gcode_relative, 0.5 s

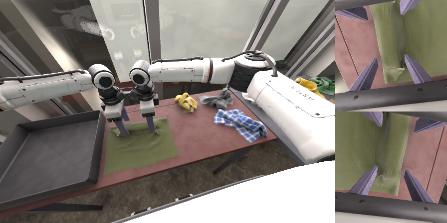R 477 -20 835, -1 0 -100, 100 -5 -1, 74. L 484 98 835, -1 0 -100, -100 6 1, 74. Base. Head -14 49. Camera 146 -19 1279, 64 -16 -75, -25 -97 0

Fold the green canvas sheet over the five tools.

T1 G91 G1 X0.0 Y0.2 Z-17.0 A-0.2 B-0.4 C0.0 S71.4
T2 G91 G1 X-0.2 Y0.2 Z-16.8
